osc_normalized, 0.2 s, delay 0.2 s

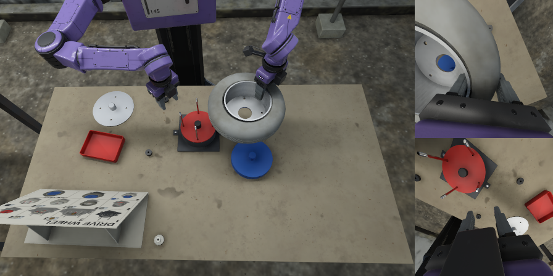R 456 -43 196, -1 -1 -100, 62 -79 0, 46. L 474 294 227, 0 -1 -100, -61 79 -1, 56. Base. Camera 968 67 957, -42 1 -91, 11 99 -3

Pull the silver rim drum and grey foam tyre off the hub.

[0.068, 0.153, 0.001, 0.000, 0.000, 0.000, 0.02, -0.032, 0.219, -0.153, 0.000, 0.000, 0.000, 0.65, 0.000, 0.000, 0.000]
